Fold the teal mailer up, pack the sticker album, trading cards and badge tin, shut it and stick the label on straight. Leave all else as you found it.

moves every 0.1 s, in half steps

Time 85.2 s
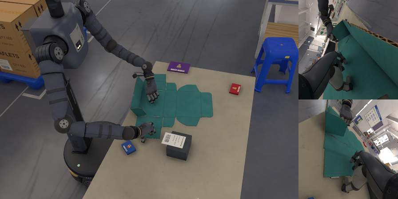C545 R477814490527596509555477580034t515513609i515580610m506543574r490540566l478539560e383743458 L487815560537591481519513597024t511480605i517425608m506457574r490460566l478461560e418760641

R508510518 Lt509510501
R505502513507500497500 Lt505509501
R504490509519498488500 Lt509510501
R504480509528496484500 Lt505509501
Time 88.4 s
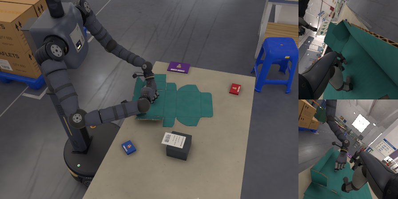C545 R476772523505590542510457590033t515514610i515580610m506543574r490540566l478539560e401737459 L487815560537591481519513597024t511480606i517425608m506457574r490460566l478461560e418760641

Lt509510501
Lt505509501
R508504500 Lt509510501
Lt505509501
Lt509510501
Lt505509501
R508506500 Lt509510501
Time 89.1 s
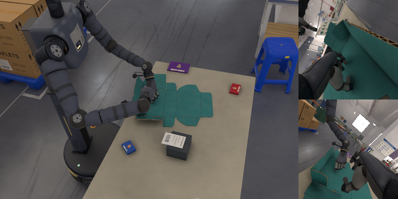C545 R476772522505590542510457590034t515513610i515580610m506543574r490540566l478539560e401737459 L487815560537591481519513597024t511480606i517425608m506457574r490460566l478461560e418760641

R515508497498502500500 Lt505509501
R542516485494512499500 Lt509510501
R574524472493520496500 Lt505509501
R590530467491524496500 Lt509510501
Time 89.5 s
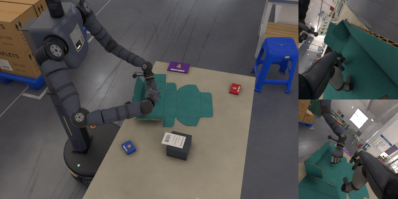C545 R484774519510592539516460590034t515513610i515580610m506543574r490540566l478539560e404737461 L487815560537591481519513597024t511480606i517425608m506457574r490460566l478461560e418760641

R592534468489526495500 Lt505509501
R588540467487526495500 Lt509510501
R583548470487526495500 Lt505509501
R571564475486526497500 Lt509510501
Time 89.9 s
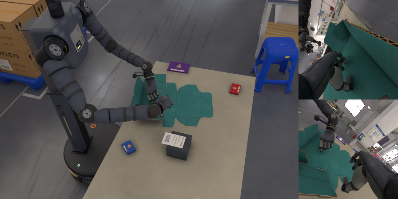C545 R503784510520594527534468588034t515513610i515580610m506543574r490540566l478539560e411737467 L487815560537591481519513597024t511480606i517425608m506457574r490460566l478461560e418760641

R557578482486526497500 Lt505509501
R537590490486526497500 Lt509510501
R519598498488526499500e493524523 Lt505509501
R508596502488524499500e489524522 Lt509510501
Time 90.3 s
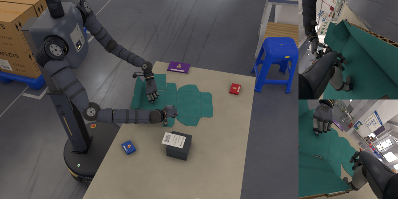C545 R509802508525596514550475583034t515513610i515580610m506543574r490540566l478539560e414741473 L487815560537591481519513597024t511480606i517425608m506457574r490460566l478461560e418760641

R505586503490520498500e492524525 Lt505509501
R505568503 Lt509510501
R507548506 Lt505509501
R508528510 Lt509510501
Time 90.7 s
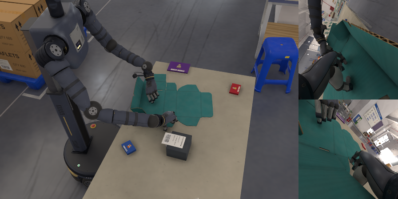C545 R509813508527596509555477580034t515513610i515580610m506543574r490540566l478539560e414744479 L487815560537591481519513597025t511480606i517425608m506457574r490460566l478461560e418760641

R508514512 Lt505509501
R507510516498500502500 Lt509510501
R506508518502500500500 Lt505509501
R507500514514500493500 Lt509509501
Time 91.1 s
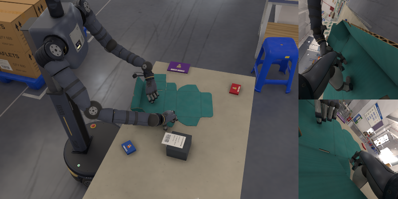C545 R510813510528595509555476580035t513512609i515580610m506543574r490540566l478539560e414745479 L487815560537591481519513597025t510481606i517425608m506457574r490460566l478461560e418760641

R506488512526500485500 Lt505509501
R506478512531500480500t503502500 Lt509509501
R507470514532498479500t504503499 Lt505508501
R506466520531492482500t505503499 Lt509508501
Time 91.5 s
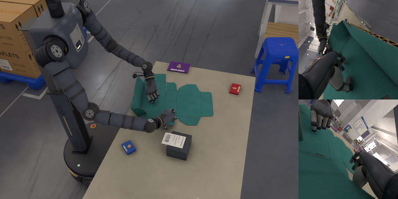C545 R510809511540588526550455574036t512511610i515580610m506543574r490540566l478539560e409749481 L487815560537591481519512597026t510482606i517425608m506457574r490460566l478461560e418760641

R504466528529486488500t506504498 Lt505508501
R505470534524478495500t506503499 L499542512t509508501
R507478541514472501500t505501500i501496497 Lt505508501
R509488549499474504500t504500501i501495497 Lt509508501
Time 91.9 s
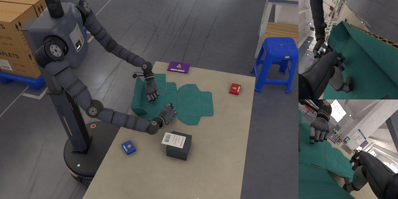C545 R510800515539581544537442572032t512514608i515580610m506543574r490540566l478539560e414746484 L487815560537591481519512597026t510482606i517425608m506457574r490460566l478461560e418760641

R510500556487480505500t503499502i501495498 L499542512494502507500t505507501
R514502557476488507500t501504499i500499501
R516500557470496507500t501507498i500498501m500500498r500500498l501500498 L500542510t510508501
R516508563472500508500t501509496i500496498m500500497r500500497e510492500
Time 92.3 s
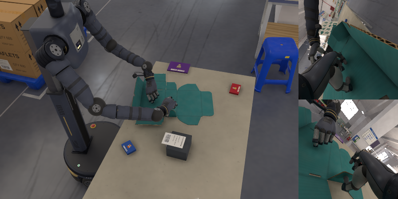C545 R511800528531590532532459585027t516517608i516575609m506543573r490540565l479539559e418745485 L487815561537591481519513597026t510482606i517425608m506457574r490460566l478461560e418760641

R520518566475500509500t501508497i501495497m500500497l501500497 L500542510t510508501
R520532566477500509500t501507497i501494497m500500497r500500498l500501498 Lt505507501
R517546559477500509500t502499500i500502501m500500503r500500502l500500502 Lt509508501
R515552542479500510500t502496501i499504502r500500502l500500502 Lt505507501
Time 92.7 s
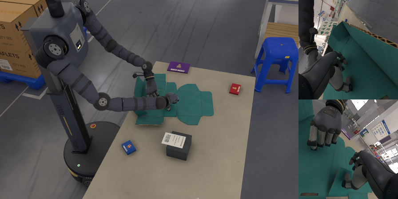C545 R513806540525595518534474590019t517523605i517570606m506543571r490540563l479539557e424743491 L487815561537591481519513597026t510482606i517425608m506457574r490460566l478461560e418760641

R513546524484500507500t501495501 Lt510508501
R507514497491496504500t500496501r500500501l500500501
R500480473497492503500t499498500r500500501
R502468457497492503500 Lt505507501
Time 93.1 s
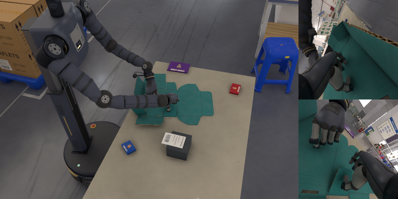C545 R513807539522597511531483593026t517518606i516574608m506543574r490540566l479539559e426741493 L487815561537591481519513597026t510482606i517425608m506457574r490460566l478461560e418760641

R504476456496494501500 Lt509508501
R509490453490494500500t499501500 Lt505507501
R514504450484494498500t500501500
R518510447482494496500 Lt510508501
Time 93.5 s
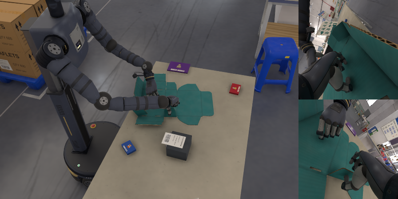C545 R513804528523597503527491596026t517518606i516574608m506543574r490540566l479539559e426738487 L487815561537591481519513597026t509482606i517425608m506457574r490460566l478461560e418760641

R517510451484494496500t500501500 Lt510508501
R513508468490496500500
Lt505507501
Lt509508501
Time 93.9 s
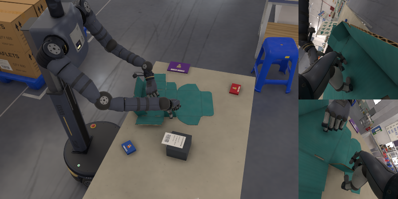C545 R514805522524597498525496597025t517519606i516574608m506543574r490540566l479539559e427736486 L487815561537591481519513597026t510482606i517425608m506457574r490460566l478461560e418760641

Rt500503500i500496500 Lt505507501
R508504500500500500500t500504500i500495500 Lt510508501
hold
R506506499i500495500
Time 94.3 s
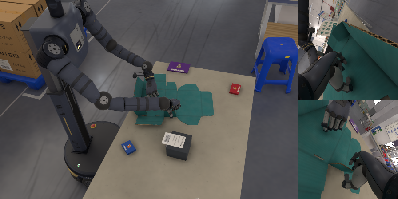C545 R515805522524597498525496597019t517523606i517570608m506543574r490540566l479539559e427736486 L487815561537591481519513597026t510482606i517425608m506457574r490460566l478461560e418760641

Rt500501500i500495500 Lt505507501
Rt501503500i501495500 Lt509508501
Rt501503500i501495500 Lt505507501
Rt501504500i501495500
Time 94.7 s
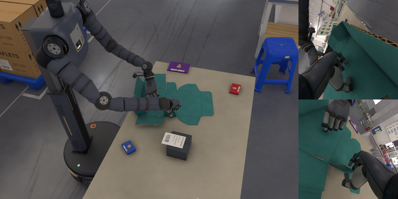C545 R514805522524597498525496597013t517526606i518564608m506543574r490540566l479539559e427736486 L487815561537591481519513597026t510482606i517425608m506457574r490460566l478461560e418760641

Rt500504500i500495500 Lt510508501
Rt500504500i500495500 Lt510508501
Rt500504500i500495500
Rt500504500i501495500 Lt505507501
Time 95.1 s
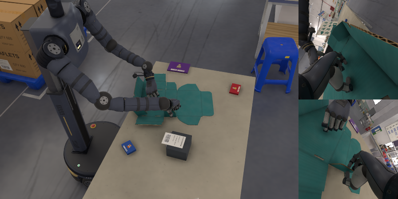C545 R514805522524597498525496597006t517530607i518559608m506543574r490540566l479539559e427736486 L487815561537591481519513597026t510482606i517425608m506457574r490460566l478461560e418760641

Rt500504500i501495500 Lt509508501
Rt500504500i501495500 Lt505507501
Rt500504500i500495500 Lt510508501
Rt500501499i500498499
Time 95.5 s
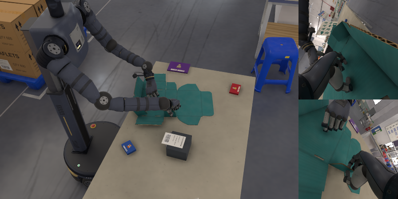C545 R514805522524597498525496597000t517534607i519553608m506544574r490540566l479539559e427736486 L487815561537591481519513597026t510482606i517425608m506457574r490460566l478461560e418760641

Rt501507495i501494495m500500497r500500498l500500498
Rt502514491i503488490r500500497l501500497 Lt505507501
Rt503519488i504485488m500500497 Lt509508501
Rm500500497r500500497l501501497 Lt505507501
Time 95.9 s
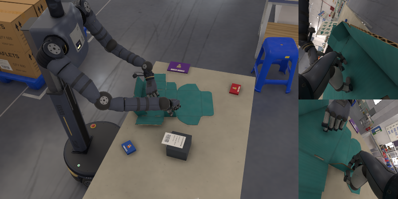C545 R515805522524597498524496597000t518535605i520551606m506544572r490540563l479539557e427736486 L487815561537591481519513597026t510482606i517425608m506457574r490460566l478461560e418760641

Rt503521488i504483488m500500497r500500497
Rm500500497l500500498 Lt510508501
Rm500500497r500500497l500500498 Lt510508501
Rm500500497l500500498
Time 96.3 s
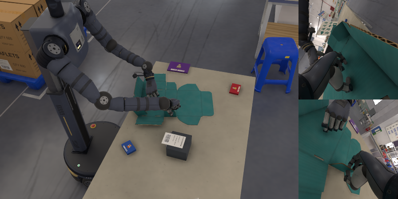C545 R514805522524597498524496597000t517536606i519550607m506545570r490540560l479540554e427736486 L487815561537591481519513597026t510482606i517425608m506457574r490460566l478461560e418760641

Lt505507501
Rt503520487i504483487m500500497r500501498l500501498 Lt509508501
Lt505507501
Lt510508501
Rm500500497r499501499l500501499 Lt505507501
Lt510508501
hold
Rr500501499
hold
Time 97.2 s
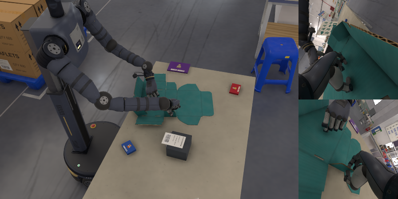C545 R514805522524597498524496597000t517536606i520550607m506547566r490542557l478542551e427736486 L487815561537591481519513597026t510482606i517425608m506457574r490460566l478461560e418760641

Lt505507501
Lt509508501
Lt505507501
R506508501
Lt510508501
Lt510508501
R506508499
Lt505507501
R498500502500500502500 Lt509508501
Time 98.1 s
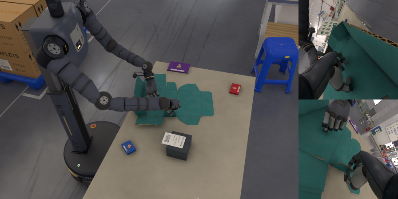C545 R514805522524597498524496597000t517536606i520550607m506547566r490542556l478542551e427736486 L487815561537591481519513597026t510482606i517425608m506457574r490460566l478461560e418760641

R483488502499496506500 Lt505507501
R470482503498492508500e484494461
R462482504498490510500
R458486505500492510500t503521485m500499499r500501500 Lt510508501
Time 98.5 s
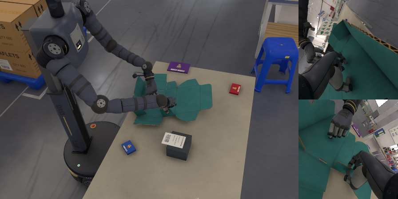C545 R507801523520598498518499598000t518537607i519550608m507546565r490542556l478542551e424736480 L487815561537591481519513597026t509482606i517425608m506457574r490460566l478461560e418760641

R457488507500492510500
R455494506500490510500
R455500506498490510500t503519486i504482485m500499498 Lt505507501
R454510506498492508500 Lt509508501
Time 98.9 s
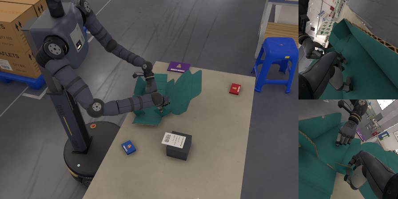C545 R498799524516599498513500599000t517537607i519550608m507546564r490543556l478542551e420736474 L487815560537591481519513597026t511482606i517425608m506457574r490460566l478461560e418760641

R454518506 Lt505507501
R455528506 Lt509508501
R458536505 Lt505508501
R470538503 Lt509508501
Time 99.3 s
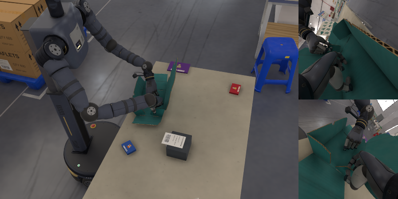C545 R488801525515599499511500599000t518537606i520550607m507545563r490543556l478542551e413738470 L487815561537591481519513597026t510482606i517425608m506457574r490460566l478461560e418760641

R489536502 Lt505507501
R505534497 Lt510508501
R513536497
R517536496i504483488
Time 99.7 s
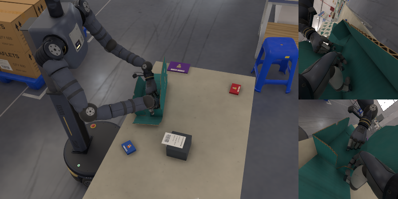C545 R486805526514599499511500599000t519536605i520550606m507545562r490543556l478542551e412740471 L487815561537591480519513597026t508482606i517425608m506457574r490460566l478461560e418760641

hold
hold
L500526508497500505500
L501510506499500504500
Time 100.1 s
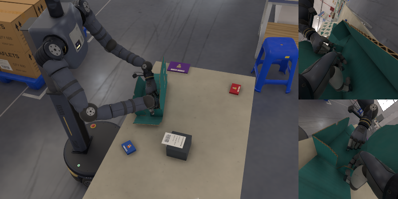C545 R486805526515599499511500599000t519536605i520550606m507545562r490543556l478542551e412740471 L487815561537591480519513597026t509482606i517425608m506457574r490460566l478461560e418760641

L508496512498502508500t511508500
L514484522497502514500t507506500
L522472546497500524500t505504499
R503524495 L524464567497498530500t498503502i499494503
